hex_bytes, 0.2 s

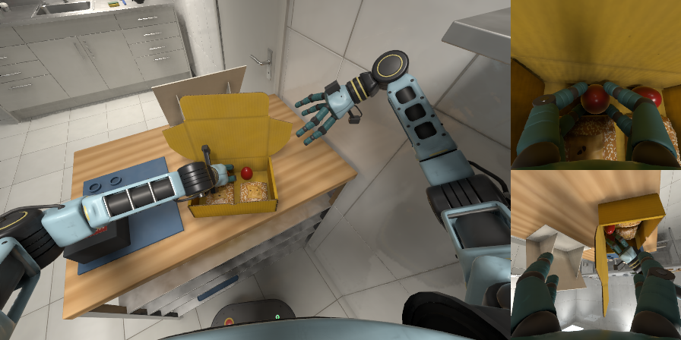R 137 358 455, -74 67 6, -10 -2 -99, 112, tips 19 -66 131, 19 66 131, -19 66 131, -19 -66 131. L -114 542 401, 11 77 62, 98 -21 8, 20, tips 19 17 131, 19 -19 131, -19 -22 131, -19 21 131. Base. Head -6 52. Camera 1481, 0 79 61, 100 0 0

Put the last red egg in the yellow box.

800800800800800800000800800800800800800800800800800800800800800800800800800CD18018368028007B280D8007A580E80085D80E800800800800800
